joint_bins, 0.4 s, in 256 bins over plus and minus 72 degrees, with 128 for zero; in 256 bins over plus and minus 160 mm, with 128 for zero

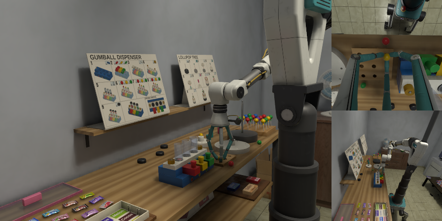R joints 65 48 -111 126 51 -71 18, 371 -145 831, 0 0 -100, 34 94 0, 18, tips 0 -16 198, 13 8 199, -13 8 199. Torso joints 501. Base. Camera -308 808 1235, 72 -68 -16, -69 -72 -4

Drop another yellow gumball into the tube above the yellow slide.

138 122 136 137 142 116 135 5 128 128 128 128 128 128 128 128 128 128 128 128 128
